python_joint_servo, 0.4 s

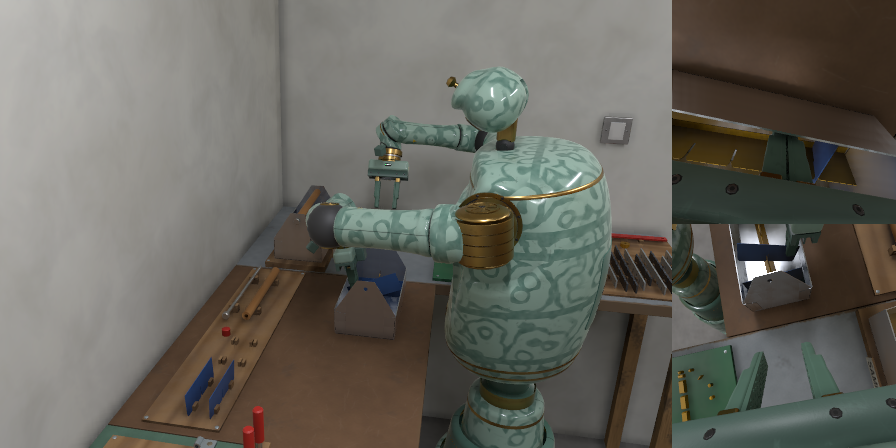R joints 79 76 -67 109 147 -104 -35, 403 -314 191, -9 47 -88, 99 17 -1, 38. L joints 90 -3 -104 75 127 -91 112, 407 -79 41, -22 -4 -97, 17 -99 0, 0. Torso joints 339. Base. Camera -59 1295 786, 33 -87 -37, -93 -36 1
right.servo_j([1.382, 1.329, -1.175, 1.904, 2.562, -1.812, -0.602])
right.gripper.move(0.038)
left.servo_j([1.571, -0.053, -1.810, 1.302, 2.215, -1.580, 1.958])
left.gripper.move(0.000)
torso.move(0.339)
base.move(0.000, 0.000, 0.000)

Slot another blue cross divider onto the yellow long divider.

right.servo_j([1.383, 1.330, -1.174, 1.905, 2.563, -1.812, -0.601])
left.servo_j([1.569, -0.052, -1.814, 1.311, 2.199, -1.570, 1.963])
left.gripper.move(0.017)
